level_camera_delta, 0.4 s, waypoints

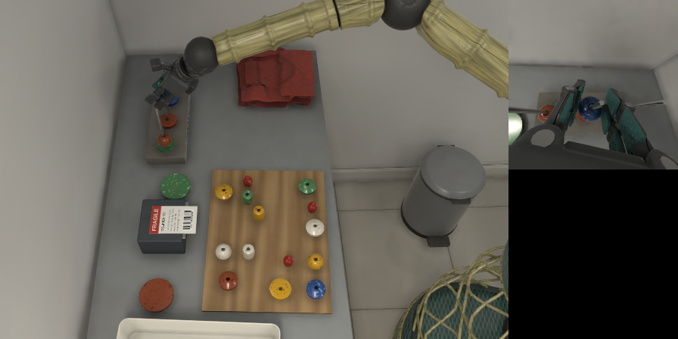R -266 1079 946, -59 79 17, 28 0 96, 38. Base. Camera 1234, -1 84 55, 100 1 0

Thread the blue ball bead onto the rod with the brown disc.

R500565500500500500494 B500500500
